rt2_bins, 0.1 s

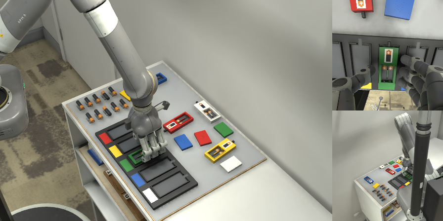R 513 -120 70, 0 0 -100, 30 -95 0, 55, tips 0 -40 176, 30 38 178, 0 38 178, -30 38 178. Base. Camera 299 -1163 1248, 19 70 -69, 96 -29 -2

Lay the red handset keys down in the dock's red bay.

0 140 137 132 128 127 130 160 128 128 128 128 128 128 128 128 128 128 128 128 128 128 128
